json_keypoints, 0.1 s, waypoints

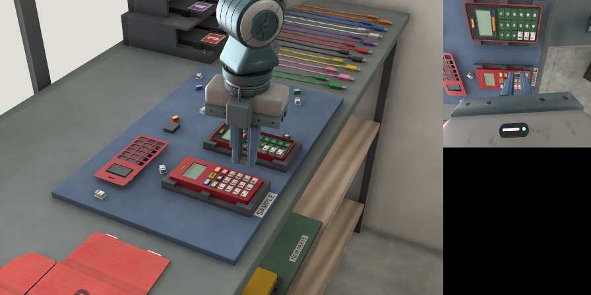R 529 169 68, 0 0 -100, -100 -4 0, 12. Camera 301 816 556, 31 -76 -57, -92 -38 0
{"arm": {"points": [528.9, 168.5, 188.4, 545.6, 169.7, 68.5, 513.3, 168.3, 68.4]}}

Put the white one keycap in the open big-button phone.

{"arm": {"points": [531.2, 132.9, 188.3, 543.0, 124.2, 68.4, 521.0, 141.7, 68.3]}}
